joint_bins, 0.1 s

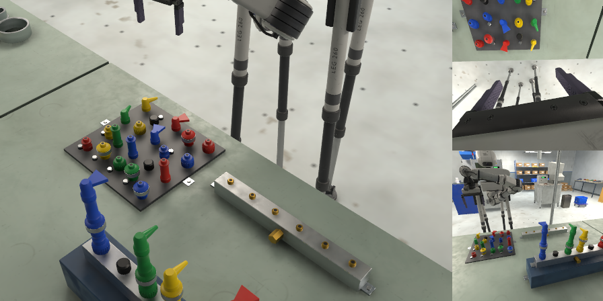R joints -37 114 58 118 53 104 87, 526 -178 263, 0 0 -100, 0 -100 0, 110. Torso joints 593. Base. Camera 1504 616 966, -63 -38 -67, -52 85 0

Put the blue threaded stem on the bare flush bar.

128 128 128 128 128 128 128 255 128 133 140 125
